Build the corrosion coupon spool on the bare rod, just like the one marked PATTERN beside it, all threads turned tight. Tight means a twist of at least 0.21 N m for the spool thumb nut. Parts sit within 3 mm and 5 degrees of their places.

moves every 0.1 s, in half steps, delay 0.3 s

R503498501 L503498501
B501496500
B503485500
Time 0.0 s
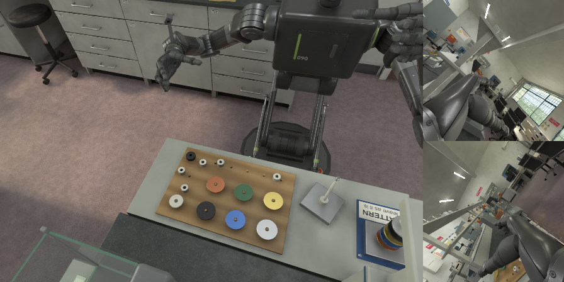C551 R471612411564485425424497436096t515488623i521606624m504606625r487607622l472604602e486663523 L564552357401490491488528595096t515512623i521394624m504394625r487393622l472396602e641633365

B506470500
B509457500
B511450500
B511449500
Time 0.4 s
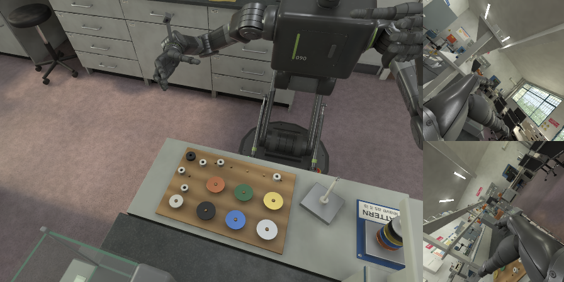C551 R468611411564486425424497436096t515488623i521606624m504606625r487607622l472604602e484663524 L561552358401489491488528595096t515512623i521394624m504394625r487393622l472396602e638633366

B511453500
B508463500
B505475500
B502489500
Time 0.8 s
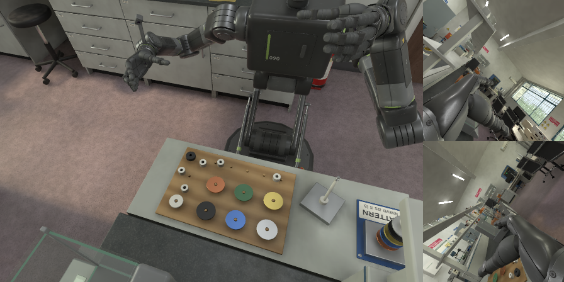C551 R444612413564485425424498436096t515488623i521606624m504606625r487607622l472604602e463663525 L536552359401490491488528595096t515512623i521394624m504394625r487393622l472396602e617633367

hold
hold
hold
R494500500
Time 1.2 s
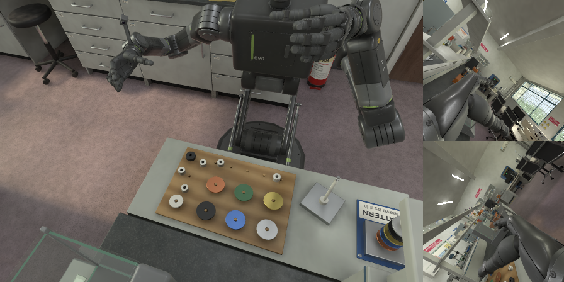C551 R435612414564485425424498436096t515488623i521606624m504606625r487607622l472604602e450662526 L527552360401490491488528595096t515512623i521394624m504394625r487393622l472396602e605633368

hold
hold
hold
hold
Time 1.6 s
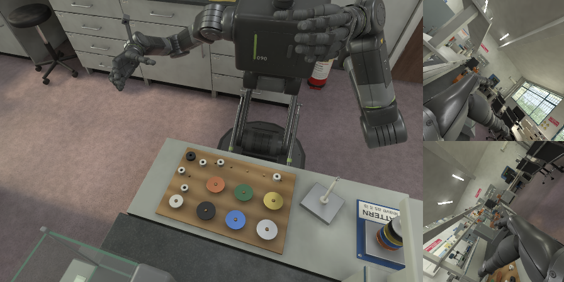C551 R436612414564485425424498436096t515488623i521606624m504606625r487607622l472604602e451663526 L528552360401490491488528595096t515512623i521394624m504394625r487393622l472396602e605633368

L503498501
Li498500500m500512501r500507501l500501500
Li496500500m500543488r500533498l502518507
Li495500500m501558464r502561474l505549500
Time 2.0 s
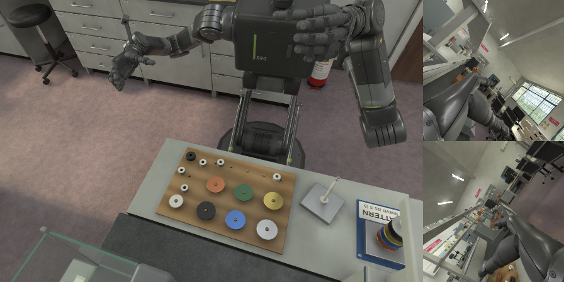C551 R436612414564485425424498436096t515488623i521606624m504606625r487607622l472604602e451663526 L528552360401490491488528595096t515512623i521394624m504394625r487393622l472396602e605633368

Lm502542455r502554453l507562474
Li498500500m502518467r504529453l505542454
Lm501504486r502506474l503513462
Lm500502493r500501491l501500483
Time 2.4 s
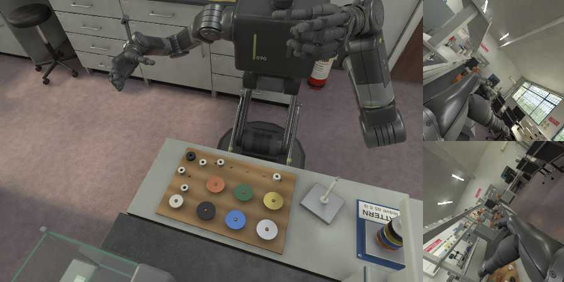C551 R435612414564485425424498436096t515488623i521606624m504606625r487607622l472604602e451663526 L528552360401490491488528595076t515512623i517395624m505448601r487446607l474434608e605633368

Lm500501495r500500495l501500494
L500506500501500497500t500495501i500505501r500499496l500500496
L497520497502498495500t500490502i500510502
L490544496506496487500t500488501i500512501
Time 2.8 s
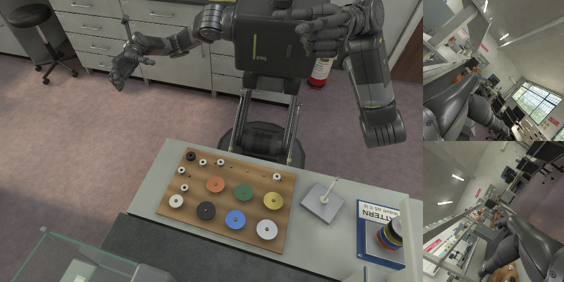C551 R435612414564485425424498436096t515488623i521606624m504606625r487607622l472604602e451663526 L528552360401490491488528595072t515512623i515395624m506456576r490460570l479461563e605633368

L482570492509494479500t500487500i500513500
L477590492511492474500t500490500i500510500
L475600491512492471500t500496500i500505500e512524508
L472602490512492471500t500497500i500503500e509520507
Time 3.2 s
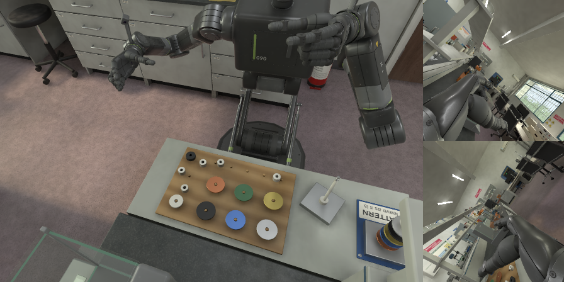C551 R435612414564485425424498436096t515488623i521606624m504606625r487607622l472604602e451663526 L526559359401497489488526596054t515501625i515407626m506457574r490459566l479461560e605635368

L472602490514492471500t500490500i500510500m500500498r500500498l500500499e505520507
L472602490513492469500t500501500i500501500m500499500r499500500l501500500e499518507
L472602490513492469500t500501500i500497500m500500501e494518507
L470604489513492469500m500500501r500500501l500500501e490518506
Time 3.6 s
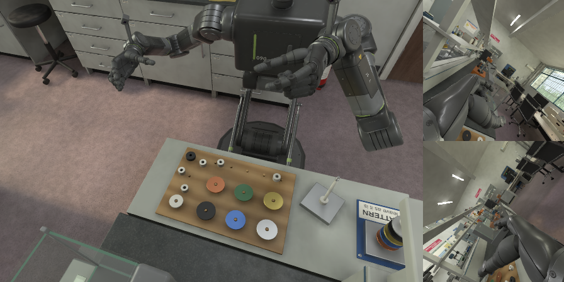C551 R435612414564485425424498436096t515488623i521606624m504606625r487607622l472604602e451663526 L520581357403518484487520597042t515493625i516415625m506457574r490459566l479461559e607640370

L470602489513492469500e485518506
L470602489512492471500e483516505
L471602488512492471500e479516506
L471604488513492469500e475516508
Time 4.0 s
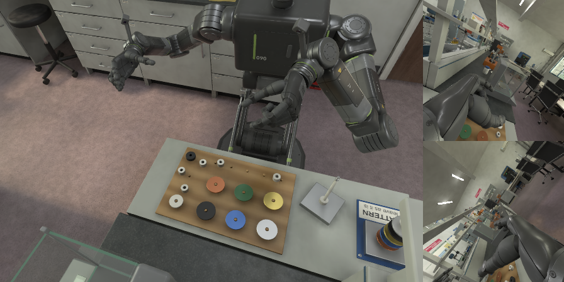C551 R435612414564485425424498436096t515488623i521606624m504606625r487607622l472604602e451663526 L514603355411540481485513598042t515492625i515415626m506456574r490460566l479461560e606644372

L470602489513492469500e471514508
L470604489514490471500e468514506
L470604489514490471500e464514508
L470598489512492471500e463512509
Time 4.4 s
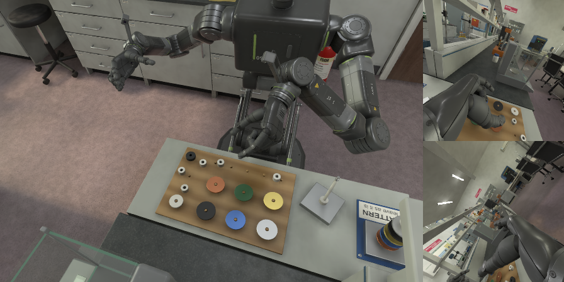C551 R435612414564485425424498436096t515488623i521606624m504606625r487607622l472604602e451662526 L508626352423560481482508598042t515492625i515414625m506456574r490459566l478461560e602647373

L472590490510494472500e463510511
L480574493508494477500e469508508
L487548494506496487500
L495524498504498494500
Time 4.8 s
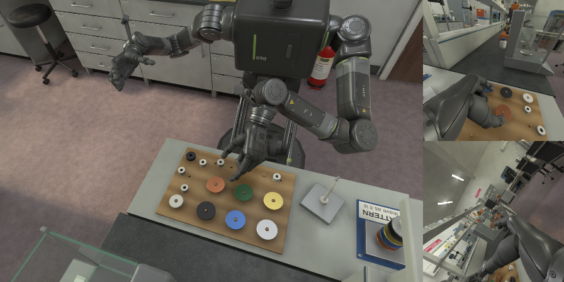C551 R435612414564485425424498436096t515488623i521606624m504606625r487607622l472604602e451663526 L501648350438577483477503597042t515492625i515414625m506456574r490459566l478461560e595650375

L499508498
hold
hold
hold
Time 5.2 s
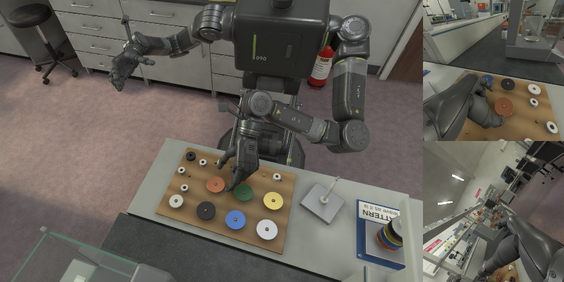C551 R435612414564485425424498436096t515488623i521606624m504606625r487607622l472604602e451662526 L499658349446583485475502597042t515492625i515414625m506456574r490459566l478461560e591652376

hold
L503496501
L503494501
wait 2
L503498501
hold
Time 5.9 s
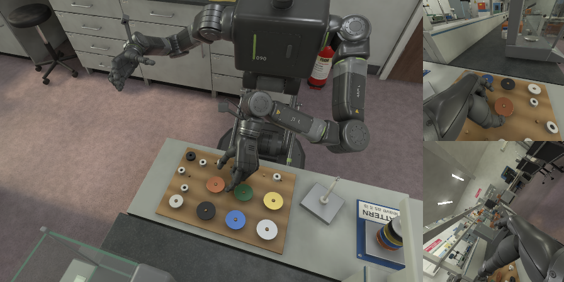C551 R435612414564485425424498436096t515488623i521606624m504606625r487607622l472604602e451662526 L499658349446583485475501597042t515492625i515414625m506456574r490459566l478461560e591652376

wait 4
L491506499
L480514497499500498500
L473524498
L476530499t500498500i500503500
L485532500t500492500i500508500
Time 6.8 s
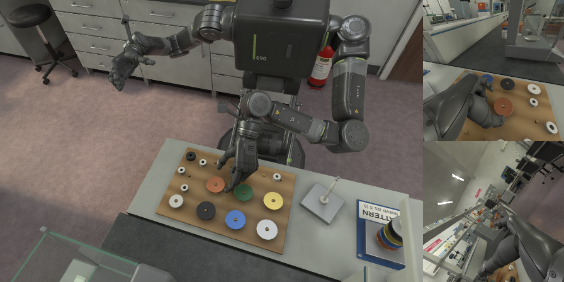C551 R436612414564485425424498436096t515488623i521606624m504606625r487607622l472604602e451662526 L498658349446583485475501597042t515492625i515414625m506456574r490459566l478461560e590652376

L494526500t500499500i500501500
L500516500t500495500i500505500m500500498r500500498l500500498
Lt500493499i500506499m500500497r500500497l501500497
Lm500500497r500500497
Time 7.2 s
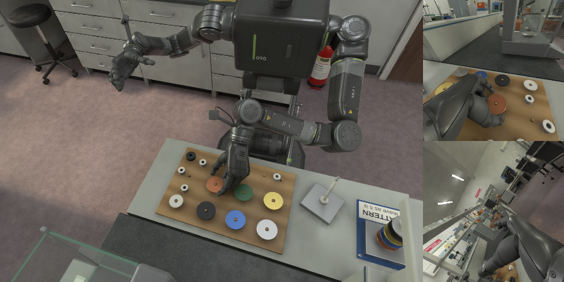C551 R435612414564485425424498436096t515488623i521606624m504606625r487607622l472604602e451662526 L493665348446583485475502597035t515488625i515419626m506456574r490459566l478461560e587654378

Lt500493499i500507499m500500497r500500497l501499497
Lm500500497r500500497
Lt501493500i501508500m500500497r500500497l500500498
Lm500500497r500500497l500500498
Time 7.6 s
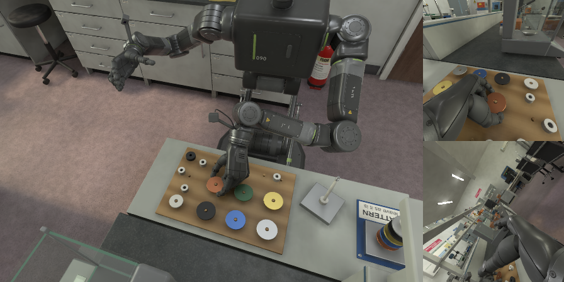C551 R435612414564485425424498436096t515488623i521606624m504606625r487607622l472604602e451662526 L493666348446583484475502597032t515485624i515421625m506456571r490460563l479460557e587655379

Lm500500497l500500498
hold
L503490501i500507499m500499498r500499498l500499499
L503474501e496484491
L519454499500496500500e503476486
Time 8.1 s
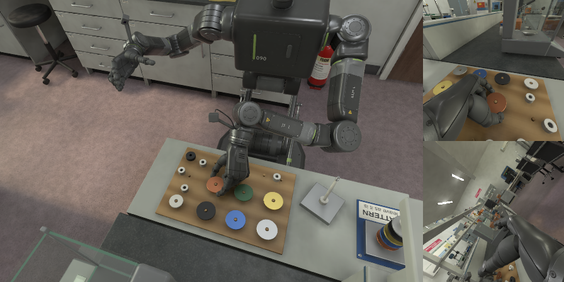C551 R435612414564485425424498436096t515488623i521606624m504606625r487607622l472604602e451662526 L493666348446583484475502597032t515486625i516422626m506456566r490460559l479460553e587655379

L548440496500490500500t500492499r499499499l500500499e517478484
L577438493500486500500e537478481
L594444492500484500500e558466472
L600450492500482500500e566466476
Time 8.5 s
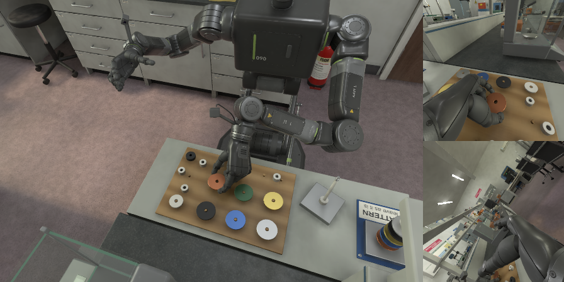C551 R435612414564485425424498436096t515488623i521606624m504606625r487607622l472604602e451662526 L495660348447583484473502596032t515486625i515422625m506455565r490459558l478459553e587652377

L602452491500482500500e563474485
L604452490500480500500e559482491
L603452493500480500500e560480493
L603452493500480500500e573454488
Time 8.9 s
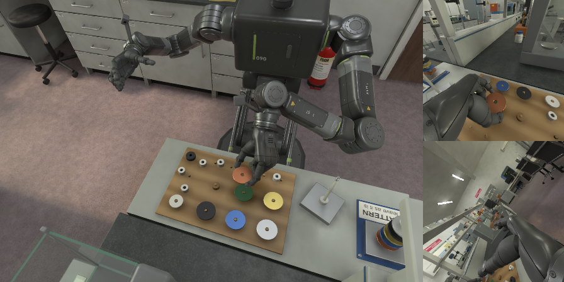C551 R436612414564485425424498436096t515488623i521606624m504606625r487607622l472604602e451663526 L514649346449583477462502592032t515485624i515421625m506455565r490458557l478459552e598647373

L604452490502482499500e591422485
L606452490502482499500e598410493
L604454490500482500500e595418505
L602458491500482500500e593426516
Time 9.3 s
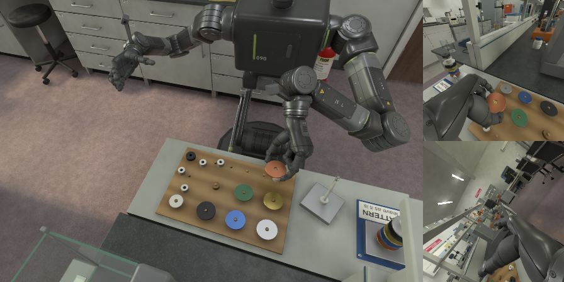C551 R435612414564485425424498436096t515488623i521606624m504606625r487607622l472604602e451663526 L535639344452583470450502586032t515485624i515421625m506455565r490458557l478459552e611641371

L600470492502482499500e593430527
L598484491502482499500e593438538
L594498492500484500500e588456547
L579504494500486500500e567478542
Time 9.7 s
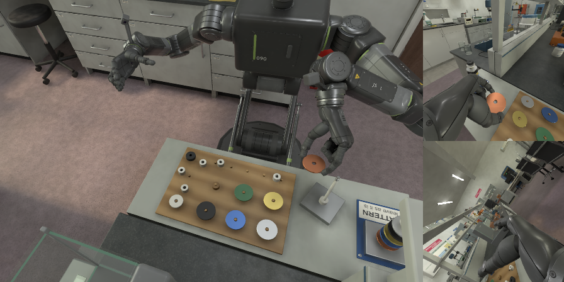C551 R435612414564485425424498436096t515488623i521606624m504606625r487607622l472604602e451663526 L557631342456583464439502579032t515485624i515421625m506455565r490458557l478459552e632624371

L559506496500490500500
L531504496
L513502499501498497500
hold
